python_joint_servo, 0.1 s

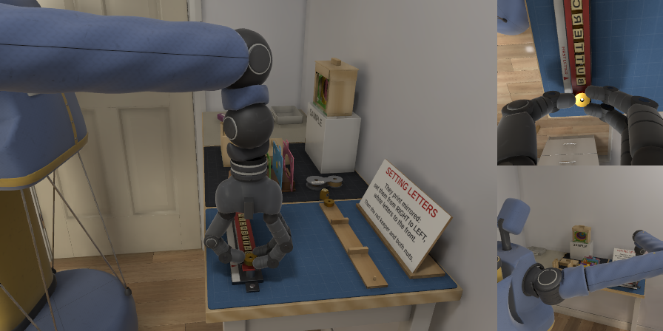R joints 112 56 -114 99 -82 10 127, 756 -461 39, 0 0 -100, 100 7 0, 13, tips 0 -18 158, 15 17 160, -15 17 160. Torso joints 535. Base. Camera 792 -1012 481, -6 91 -41, 100 7 0
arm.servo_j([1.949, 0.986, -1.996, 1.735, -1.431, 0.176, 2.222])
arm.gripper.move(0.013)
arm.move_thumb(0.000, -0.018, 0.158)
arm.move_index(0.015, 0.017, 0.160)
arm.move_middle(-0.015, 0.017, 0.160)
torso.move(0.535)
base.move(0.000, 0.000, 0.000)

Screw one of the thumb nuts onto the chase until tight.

arm.servo_j([1.943, 0.987, -1.981, 1.735, -1.442, 0.175, 2.632])
arm.gripper.move(0.000)
arm.move_thumb(0.000, -0.016, 0.157)
arm.move_index(0.015, 0.014, 0.158)
arm.move_middle(-0.015, 0.014, 0.158)
torso.move(0.533)
